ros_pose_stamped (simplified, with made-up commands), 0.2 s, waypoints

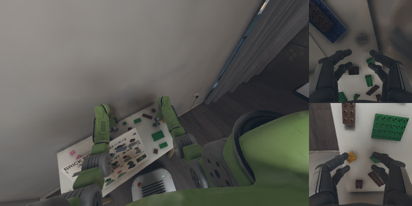R 506 -205 67, 0 1 -100, -27 96 1, 57, tips 19 -36 147, 18 36 147, -18 36 147, -18 -36 147. L 551 175 88, 6 -1 -100, 99 -10 6, 42, tips 18 29 146, 18 -29 146, -18 -28 146, -18 28 146. Base. Camera 104 -20 907, 57 -17 -81, -29 -96 0
right_pose: {position: {x: 0.5057, y: -0.2055, z: 0.0670}, orientation: {x: -0.137, y: 0.991, z: 0.005, w: 0.001}}
right_gripper: {position: 0.0568}
right_thumb: {thumb_x: 0.0185, thumb_y: -0.0364, thumb_z: 0.1470}
right_index: {index_x: 0.0184, index_y: 0.0364, index_z: 0.1469}
right_middle: {middle_x: -0.0184, middle_y: 0.0359, middle_z: 0.1469}
right_ring: {ring_x: -0.0184, ring_y: -0.0362, ring_z: 0.1467}
left_pose: {position: {x: 0.5508, y: 0.1753, z: 0.0880}, orientation: {x: 0.741, y: 0.671, z: 0.017, w: 0.024}}
left_gripper: {position: 0.0421}
left_thumb: {thumb_x: 0.0182, thumb_y: 0.0292, thumb_z: 0.1463}
left_index: {index_x: 0.0184, index_y: -0.0289, index_z: 0.1462}
left_middle: {middle_x: -0.0184, middle_y: -0.0284, middle_z: 0.1462}
left_ring: {ring_x: -0.0184, ring_y: 0.0285, ring_z: 0.1461}
base: {forward: 0.0000, left: 0.0000, turn_left: 0.000}

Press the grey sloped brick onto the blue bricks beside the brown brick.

right_pose: {position: {x: 0.5059, y: -0.2056, z: 0.0667}, orientation: {x: -0.139, y: 0.990, z: 0.005, w: 0.002}}
right_gripper: {position: 0.0570}
right_thumb: {thumb_x: 0.0185, thumb_y: -0.0364, thumb_z: 0.1471}
right_index: {index_x: 0.0184, index_y: 0.0365, index_z: 0.1465}
right_middle: {middle_x: -0.0184, middle_y: 0.0354, middle_z: 0.1470}
right_ring: {ring_x: -0.0184, ring_y: -0.0355, ring_z: 0.1468}
left_pose: {position: {x: 0.5571, y: 0.1930, z: 0.0749}, orientation: {x: 0.725, y: 0.688, z: 0.022, w: 0.022}}
left_gripper: {position: 0.0426}
left_thumb: {thumb_x: 0.0182, thumb_y: 0.0287, thumb_z: 0.1464}
left_index: {index_x: 0.0184, index_y: -0.0288, index_z: 0.1463}
left_middle: {middle_x: -0.0184, middle_y: -0.0282, middle_z: 0.1463}
left_ring: {ring_x: -0.0184, ring_y: 0.0283, ring_z: 0.1462}
base: {forward: -0.0003, left: 0.0003, turn_left: 0.000}
